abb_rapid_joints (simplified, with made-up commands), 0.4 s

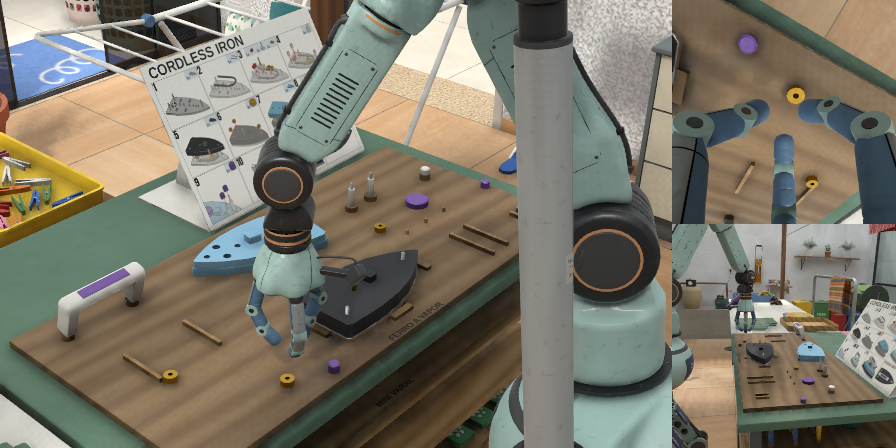R joints -31 16 128 -8 30 -49, 308 192 86, 0 0 -100, 6 100 0, 27, tips 0 -22 147, 19 11 146, -19 11 147. Torso joints 281. Base. Camera -476 990 912, 57 -65 -50, -75 -66 0
MoveAbsJ [-30.9,16.1,127.6,-8.3,30.1,-48.7], v10, fine, tool0;
g_MoveTo 27.3;
Set_thumb [0.0,-21.7,146.5];
Set_index [18.8,10.8,146.4];
Set_middle [-18.7,10.8,146.7];
Set_torso [280.8];
Set_base [0.0,0.0,0.0];

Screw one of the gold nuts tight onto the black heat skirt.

MoveAbsJ [-32.3,20.2,127.2,-8.8,26.6,-49.5], v80, fine, tool0;
g_MoveTo 27.4;
Set_thumb [0.0,-21.0,146.6];
Set_index [19.3,10.8,146.3];
Set_middle [-18.9,11.0,146.8];
